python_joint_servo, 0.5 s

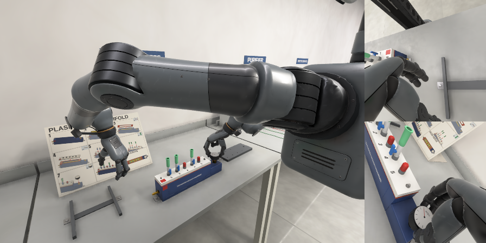R joints 66 47 -89 120 32 -53 63, 479 45 88, 0 -2 -100, 74 67 -1, 37, tips 16 20 123, 26 75 124, 6 73 124, -13 42 56. L joints 80 86 -110 65 -53 73 22, 526 514 134, 37 24 -90, 67 60 44, 72, tips 17 -2 124, 28 -91 125, 6 -91 125, -13 -41 67. Torso joints 725. Base. Camera -88 522 491, 84 -44 -30, -47 -88 -2
right.servo_j([1.145, 0.823, -1.556, 2.089, 0.566, -0.916, 1.102])
right.gripper.move(0.037)
right.move_thumb(0.016, 0.020, 0.123)
right.move_index(0.026, 0.075, 0.124)
right.move_middle(0.006, 0.073, 0.124)
right.move_ring(-0.013, 0.042, 0.056)
left.servo_j([1.393, 1.497, -1.921, 1.132, -0.919, 1.279, 0.389])
left.gripper.move(0.072)
left.move_thumb(0.017, -0.002, 0.124)
left.move_index(0.028, -0.091, 0.125)
left.move_middle(0.006, -0.091, 0.125)
left.move_ring(-0.013, -0.041, 0.067)
torso.move(0.725)
base.move(0.000, 0.000, 0.000)

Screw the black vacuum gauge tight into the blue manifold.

right.servo_j([1.045, 0.495, -1.467, 1.967, 0.449, -1.704, 1.929])
right.gripper.move(0.023)
right.move_thumb(0.019, 0.041, 0.118)
right.move_index(0.025, 0.066, 0.123)
right.move_middle(0.006, 0.063, 0.121)
right.move_ring(-0.013, 0.042, 0.057)
left.servo_j([1.386, 1.492, -1.922, 1.126, -0.915, 1.275, 0.385])
torso.move(0.727)
